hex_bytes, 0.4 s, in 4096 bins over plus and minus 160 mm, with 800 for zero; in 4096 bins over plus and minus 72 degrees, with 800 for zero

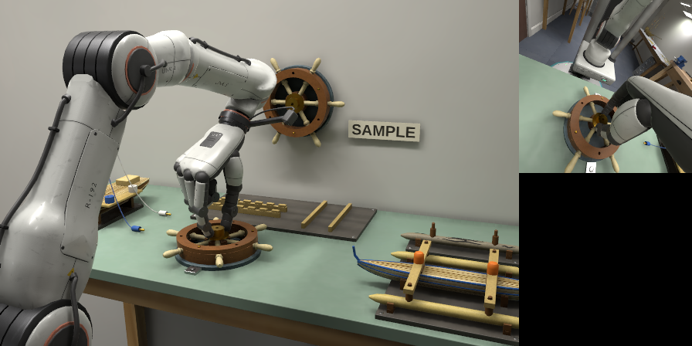R -95 380 989, 0 100 0, -68 0 -74, 11, tips 22 44 176, 22 88 178, 9 64 89, -15 60 80, -31 59 73. Base. Camera 436, -1 27 96, 100 3 0

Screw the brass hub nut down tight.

7FC7F57EC7FC8027D2E657FE76D8217ED8A0829800800800800800800800800800800800800
